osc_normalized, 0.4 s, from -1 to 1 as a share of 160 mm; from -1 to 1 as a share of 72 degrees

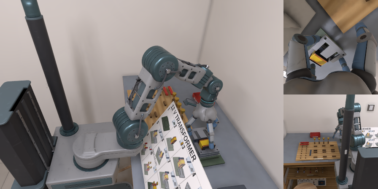R 578 59 81, 0 -11 -99, 100 5 0, 92, tips 0 -55 157, 100 0 154, 0 55 157, -100 0 155. Base. Camera 186 -508 764, 13 79 -60, 99 -15 2

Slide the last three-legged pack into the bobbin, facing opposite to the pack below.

[-0.008, -0.020, -0.051, 0.025, -0.001, 0.000, 0.04, 0.000, 0.000, 0.000, 0.000, 0.000, 0.000, 0.000, 0.000, 0.000, 0.000, 0.000, 0.000, 0.000, 0.000, 0.000]
